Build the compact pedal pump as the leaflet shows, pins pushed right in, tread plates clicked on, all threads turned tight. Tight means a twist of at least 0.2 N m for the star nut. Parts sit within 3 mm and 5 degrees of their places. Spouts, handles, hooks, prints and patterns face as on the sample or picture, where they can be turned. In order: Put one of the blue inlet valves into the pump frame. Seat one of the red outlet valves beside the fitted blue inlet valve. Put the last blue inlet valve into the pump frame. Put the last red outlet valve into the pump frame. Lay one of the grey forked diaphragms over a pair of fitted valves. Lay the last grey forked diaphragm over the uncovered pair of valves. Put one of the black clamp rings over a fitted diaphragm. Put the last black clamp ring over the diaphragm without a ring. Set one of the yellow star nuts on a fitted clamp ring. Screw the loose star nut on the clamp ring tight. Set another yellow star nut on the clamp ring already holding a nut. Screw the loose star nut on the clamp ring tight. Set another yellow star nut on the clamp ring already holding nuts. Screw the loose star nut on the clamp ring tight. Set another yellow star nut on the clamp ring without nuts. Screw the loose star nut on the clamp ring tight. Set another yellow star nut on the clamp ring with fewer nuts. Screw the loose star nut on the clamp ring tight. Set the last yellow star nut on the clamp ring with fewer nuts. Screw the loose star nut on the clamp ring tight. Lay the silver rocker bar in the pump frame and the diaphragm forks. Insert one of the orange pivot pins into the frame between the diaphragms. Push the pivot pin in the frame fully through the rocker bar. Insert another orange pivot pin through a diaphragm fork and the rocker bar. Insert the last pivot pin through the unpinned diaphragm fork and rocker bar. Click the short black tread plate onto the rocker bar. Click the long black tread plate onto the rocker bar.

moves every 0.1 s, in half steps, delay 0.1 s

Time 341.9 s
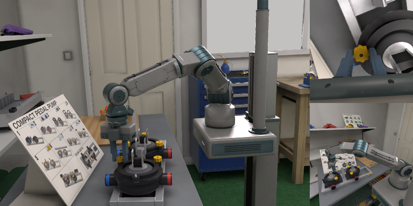C513 R467604511500600499586500449028e544527552

R504500505501572498500
hold
R505500504501504498500
hold
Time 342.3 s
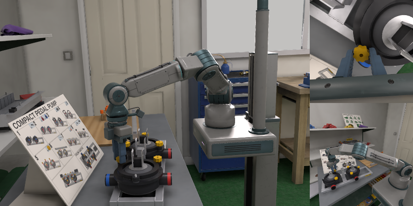C513 R467604512500600499558500418028e545529550

hold
R506500502501500498510
R506500502501498498505
R503500502500490500500
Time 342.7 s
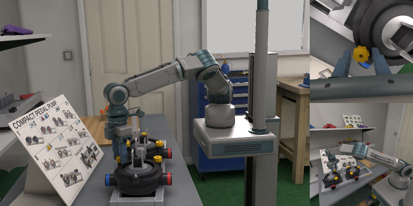C513 R468604512500600500558500418033e545529550

R498500503500454500500
R499500502500412500500
R497498500500388500500
R500498500500384500500
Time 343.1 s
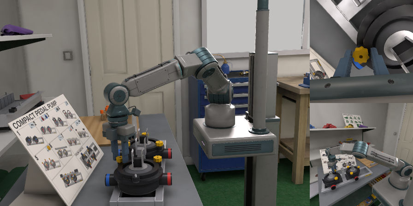C513 R467604512500600500590500457033e543526553

R499500502500384500500
R499500502500382500500e487488513
R499498502500382500500
R500500500500384500500
